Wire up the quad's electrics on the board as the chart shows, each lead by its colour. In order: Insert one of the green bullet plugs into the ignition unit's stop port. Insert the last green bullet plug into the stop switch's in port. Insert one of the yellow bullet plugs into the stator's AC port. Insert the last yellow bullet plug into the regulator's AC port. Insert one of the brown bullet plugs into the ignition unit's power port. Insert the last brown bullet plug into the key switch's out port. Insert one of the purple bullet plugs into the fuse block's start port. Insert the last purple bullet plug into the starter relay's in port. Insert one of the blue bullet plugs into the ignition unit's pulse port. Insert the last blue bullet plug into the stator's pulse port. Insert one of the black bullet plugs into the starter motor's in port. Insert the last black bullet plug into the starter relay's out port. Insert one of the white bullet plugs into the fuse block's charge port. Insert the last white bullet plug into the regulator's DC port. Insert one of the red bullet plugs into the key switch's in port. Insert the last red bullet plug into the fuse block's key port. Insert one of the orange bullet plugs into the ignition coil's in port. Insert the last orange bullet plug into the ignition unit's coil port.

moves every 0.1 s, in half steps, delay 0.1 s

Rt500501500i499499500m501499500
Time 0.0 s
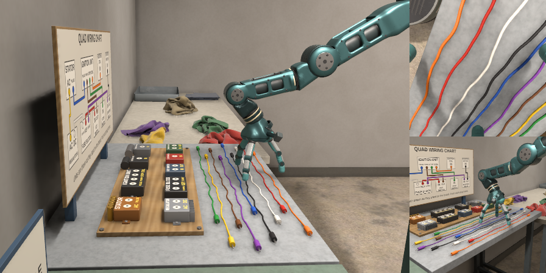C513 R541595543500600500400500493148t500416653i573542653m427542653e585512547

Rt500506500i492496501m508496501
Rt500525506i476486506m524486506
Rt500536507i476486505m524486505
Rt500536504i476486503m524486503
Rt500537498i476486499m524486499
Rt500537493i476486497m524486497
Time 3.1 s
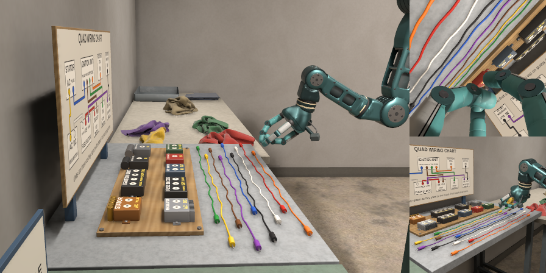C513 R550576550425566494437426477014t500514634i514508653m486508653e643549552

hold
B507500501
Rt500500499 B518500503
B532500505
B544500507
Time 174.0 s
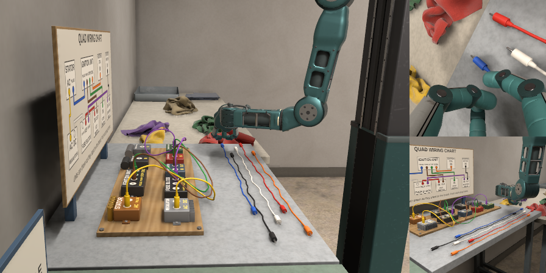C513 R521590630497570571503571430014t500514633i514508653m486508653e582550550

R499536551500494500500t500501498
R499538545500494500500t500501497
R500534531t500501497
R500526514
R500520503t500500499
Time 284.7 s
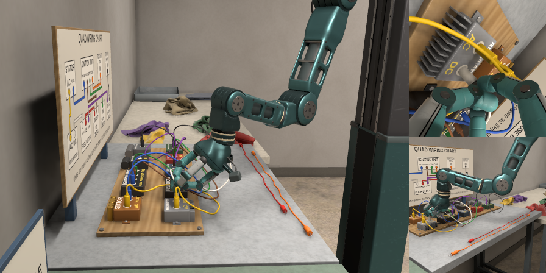C513 R486587476429568481434427482006t500515631i507504649m491505650e565544525

hold
Ri487493492m515491491
Ri510506499m490506499
hold
Ri510506499m490506499
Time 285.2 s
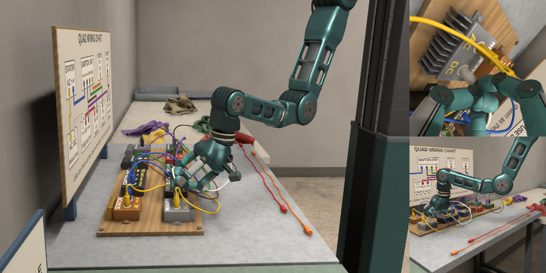C513 R486587476430569482434427482010t500516629i510506648m489507649e565544525

Ri506504502m495503502
Rt500499502i501501504m501499503
Ri498499504m504498503
Rt500498503
R499500499
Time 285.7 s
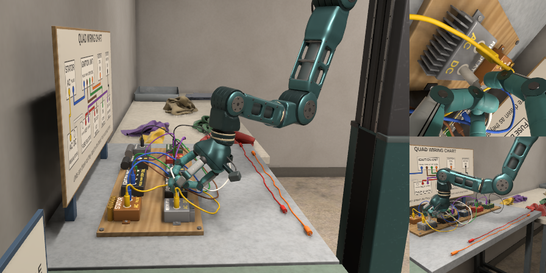C513 R486587476429568481434427482017t500516630i514508651m484509652e565544525

Rt500498503i500500501
Rt500498503
hold
Rt500499500
R503500500t500500499
R515486504500500503500
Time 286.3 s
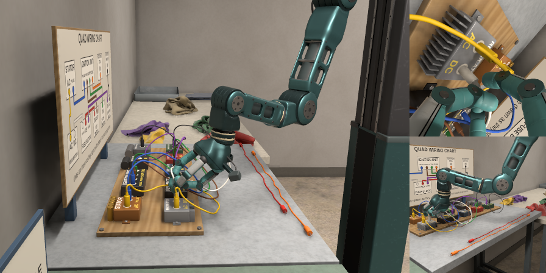C513 R486587476429568481434427482014t500515630i513508652m486508652e565544525

R534468509499500504500
R558446516498500510500
R575432528498500516500
R567446535501498516500
R536474523
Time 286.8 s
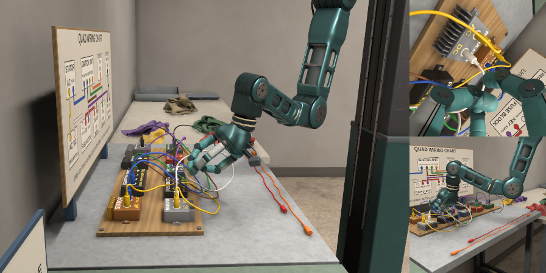C513 R498575480424562480440422483015t500515630i513508652m486508652e575547531

Rt500499501
hold
R499502499t500499501
R508494509501498501500t500500501
R521488522503496506500t500500502
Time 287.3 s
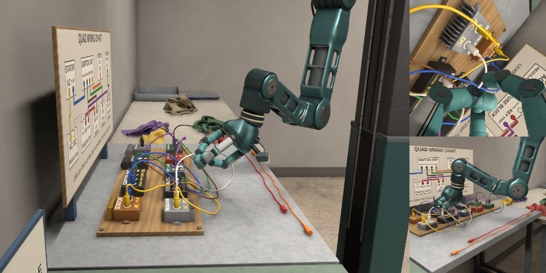C513 R501573482423561480442421482014t500514631i513508652m486508652e579549534

R528484529503496509500
R528484529503496509500
R525500554513492504500t500500498
R523520592527484499500t500500497
R522534618535480493500
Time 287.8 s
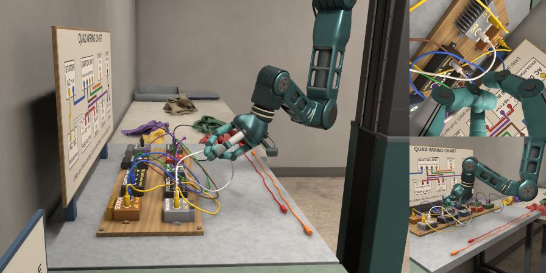C513 R507571493421558480447420473014t500514632i513508652m486508652e586550541

R521536625538480491500t500500499
R522536623538482488500
R522534623540482486500
R525530623543482484500
R526526622543482481500
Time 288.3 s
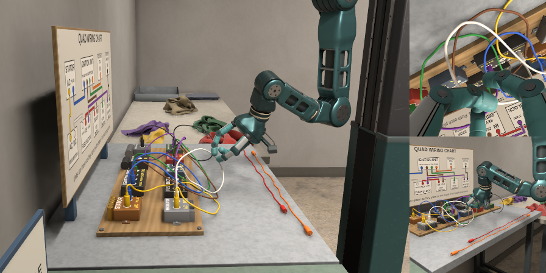C513 R513580525431571488449440439014t500514630i513508652m486508652e599550550

R528522623543482478500
R529518625544482477500t500500501
R529516625546484475500
R529516625546484475500t500500501
R528512623546482472500t500500501
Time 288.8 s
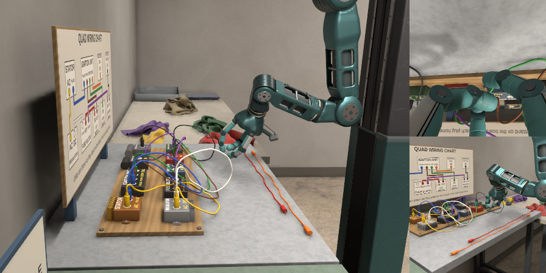C513 R522586558448585508453479414014t500515631i513508652m486508652e606549549

R528510621546482472500t500499502
R526506619544482471500t500499502
R526504619544482471500t500500501
R525502621544484468500t500501497
R526500619544484468500
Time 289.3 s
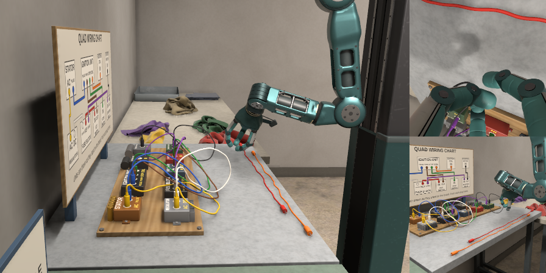C513 R530588590467588534469524408014t500514633i513508652m486508652e608549543

R525496618543482467500
R525492615542482468500
R524492611539484468500
R524496605536484468500
R520508587532486472500
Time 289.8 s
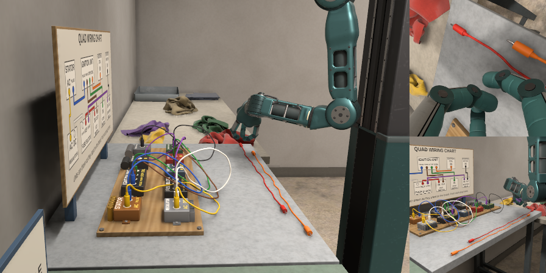C513 R538587620486579560494560420014t500515630i513508652m486508652e603549539

R516522568524488479500
R506522541516492488500t500500501
R501512518
Rt500500501
Rt500500501
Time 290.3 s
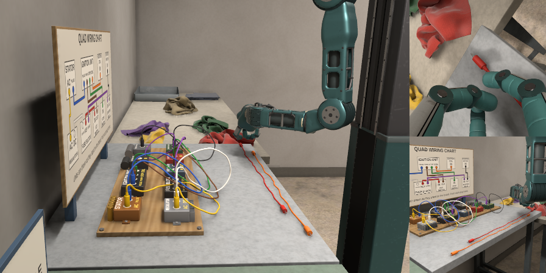C513 R541590633492571570509571430014t500515631i513508652m486508652e599550540

Rt500499501
R498508516500502500500t500499502
R495520538500504500500t500499502
R494532551500504500500
R494540551500504500500t500501497
R495536535
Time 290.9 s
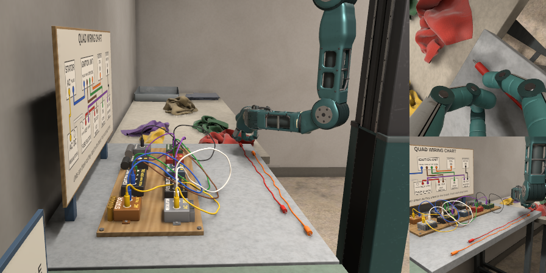C513 R541594639493570571507571430013t500513634i513508652m486508652e594550543

R497528520
R500522508t500500499
R501516501
R500510500
Rm500500501
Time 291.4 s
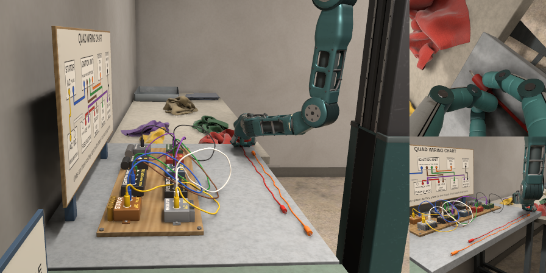C513 R540601645494570571506571430014t500515630i513508652m486508652e589550548

hold
Rt500500501i501501501m500500502
Ri498499501m503498502
Rt500500501i481489487m520488487
Rt500500501
